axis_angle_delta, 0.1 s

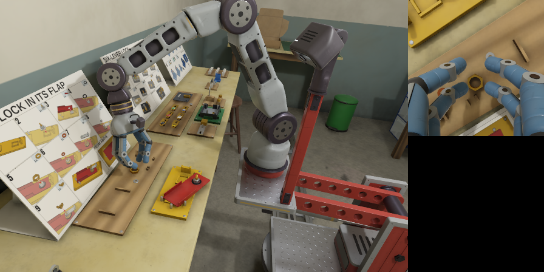R 728 312 57, -29 18 -94, 51 86 0, 22, tips 18 -19 147, 18 19 147, -18 19 146, -18 -19 147. Base. Camera 440 942 539, 12 -86 -49, -98 -19 8

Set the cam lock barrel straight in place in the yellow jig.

position: -0.3 0.0 0.0; rotation: -0.12 -0.08 -0.99 1.8; gripper: 2.1; thumb: 0.0 0.2 0.0; index: 0.0 -0.1 0.0; middle: 0.0 -0.1 0.0; ring: 0.0 0.1 0.0
base: 0.0 0.0 0.0
